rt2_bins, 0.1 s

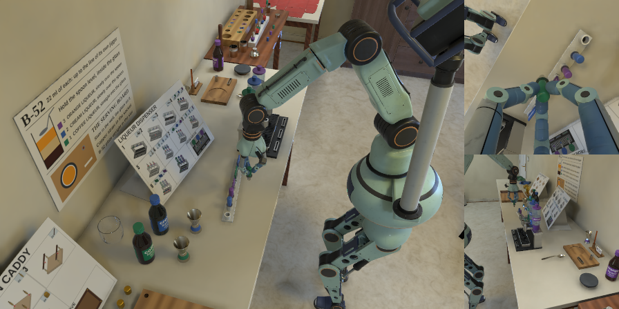R 433 211 159, 0 1 -100, 99 12 0, 11, tips 0 -11 145, 12 8 146, -12 7 146. Base. Camera 242 1126 1094, 20 -71 -68, -96 -27 0

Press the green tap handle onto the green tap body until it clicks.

0 125 107 132 128 128 126 205 128 128 128 128 128 128 128 128 128 128 128 128
